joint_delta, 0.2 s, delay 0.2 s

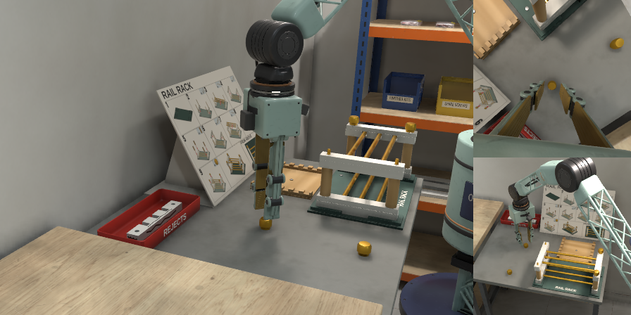R joints 14 46 84 0 51 14, 892 -210 859, -1 0 -100, 45 89 0, 45. Torso joints 14. Base. Camera 1700 452 1316, -69 -65 -32, -69 72 3

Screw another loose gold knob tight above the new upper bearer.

R500509509500479501500 B500500500
